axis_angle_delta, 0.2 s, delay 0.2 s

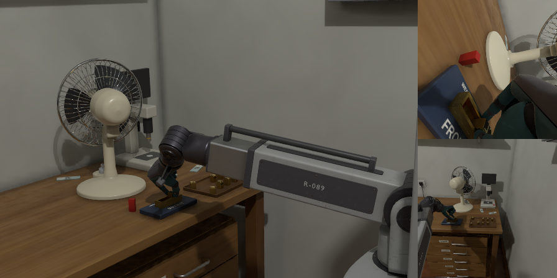R 699 46 46, 2 -53 -85, 100 1 2, 0, tips 15 34 122, 16 64 122, 7 33 78, -8 30 71, -18 31 63. Camera -311 1101 557, 62 -75 -24, -78 -63 -3

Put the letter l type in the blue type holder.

position: 0.0 0.0 -0.1; gripper: 0.5; thumb: 0.0 -0.3 0.0; index: -0.1 0.3 0.0; middle: 0.0 0.0 0.0; ring: 0.0 -0.1 0.0; little: 0.2 0.0 0.0
